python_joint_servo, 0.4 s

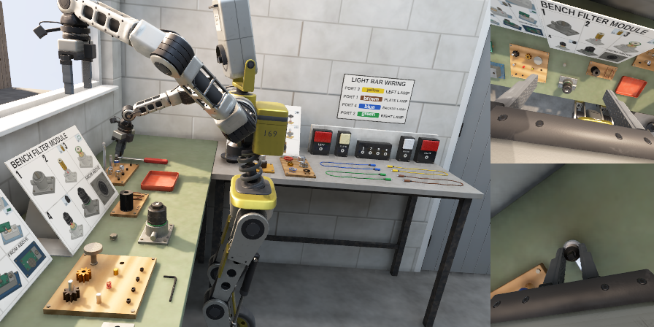R joints 89 43 -115 58 -86 54 -145, 598 -391 41, 25 -8 -96, -31 -95 0, 23. L joints 140 32 -125 58 -53 108 -161, 487 296 448, 0 0 -100, 0 -100 0, 110. Torso joints 470. Base. Camera 68 1300 605, -5 -95 -32, -100 2 9
right.servo_j([1.545, 0.749, -2.014, 1.008, -1.497, 0.950, -2.527])
right.gripper.move(0.023)
left.servo_j([2.444, 0.567, -2.179, 1.018, -0.932, 1.889, -2.810])
left.gripper.move(0.110)
torso.move(0.470)
base.move(0.000, 0.000, 0.000)

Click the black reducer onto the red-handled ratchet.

right.servo_j([1.529, 0.735, -2.005, 0.980, -1.479, 0.956, -2.548])
right.gripper.move(0.039)
left.servo_j([2.444, 0.568, -2.179, 1.021, -0.932, 1.889, -2.809])
